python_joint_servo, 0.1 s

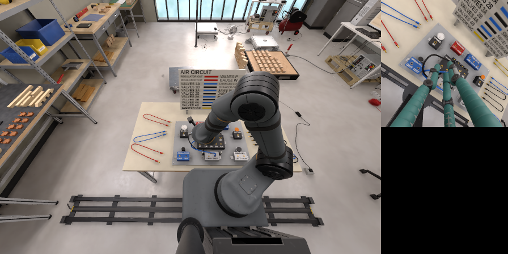R joints 54 -120 28 139 -106 30 -108, 401 124 291, 50 7 -86, 86 -14 49, 24. Torso joints 982. Base. Head 0 57. Camera 9 168 970, 54 0 -84, 0 -100 0
arm.servo_j([0.935, -2.099, 0.486, 2.435, -1.855, 0.526, -1.893])
arm.gripper.move(0.024)
torso.move(0.982)
base.move(0.000, 0.000, 0.000)
head.move(-0.002, 0.998)

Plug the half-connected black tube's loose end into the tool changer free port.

arm.servo_j([0.920, -2.096, 0.495, 2.425, -1.846, 0.528, -1.896])
arm.gripper.move(0.033)
